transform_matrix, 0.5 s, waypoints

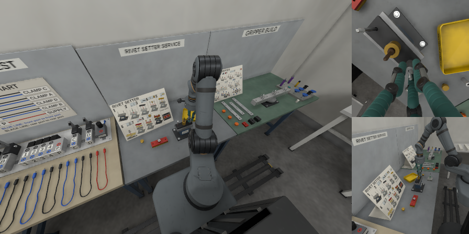R 489 -186 148, 0 0 -100, 100 1 0, 16. Camera 12 138 823, 60 -26 -75, -40 -92 0
matrix: -0.010 1.000 0.004 0.489 1.000 0.010 0.000 -0.186 0.000 0.004 -1.000 0.148; gripper: 0.016

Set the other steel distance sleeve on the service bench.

matrix: -0.010 1.000 0.008 0.489 1.000 0.010 -0.001 -0.188 -0.001 0.008 -1.000 0.226; gripper: 0.009
